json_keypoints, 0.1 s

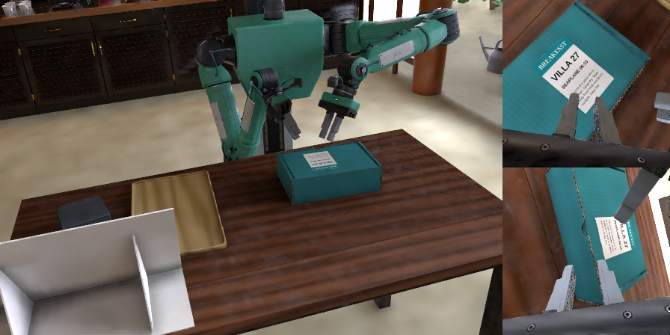R 496 -42 113, 70 31 -65, 69 -6 72, 28. L 586 29 134, 28 -47 -84, -86 -51 0, 19. Base. Camera 1827 -383 749, -87 13 -48, 18 98 -7
{"right": {"points": [412.7, -79.0, 190.8, 479.6, -40.7, 95.7, 513.2, -43.8, 130.4]}, "left": {"points": [552.2, 85.3, 234.0, 568.9, 18.9, 133.5, 602.8, 39.0, 133.5]}, "base": [0.0, 0.0, 0.000]}

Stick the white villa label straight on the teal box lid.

{"right": {"points": [407.3, -91.7, 206.2, 473.8, -53.5, 110.8, 507.6, -56.6, 145.5]}, "left": {"points": [552.8, 104.3, 241.1, 569.1, 37.9, 140.5, 603.0, 58.0, 140.5]}, "base": [0.0, 0.0, -0.001]}
